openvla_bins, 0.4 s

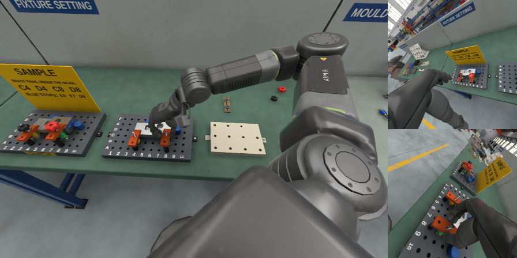R -103 14 550, -1 61 79, -100 -6 4, 27, tips 16 24 125, 24 66 126, 6 67 125, -10 43 56, -22 42 51. L -397 -57 188, -1 62 78, 62 62 -48, 96, tips 15 12 123, 21 -106 124, 4 -106 125, -13 -107 122, -28 -104 102. Base. Head -38 51. Camera 545, 1 -62 -79

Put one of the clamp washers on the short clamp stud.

128 119 116 128 128 128 108 128 124 128 128 134 128 128 132 128 128 127 133 129 126 133 128 128 128 128 128 128 255 128 128 128 128 128 128 128 128 128 128 128 128 128 128 128 128 128 128 128 128
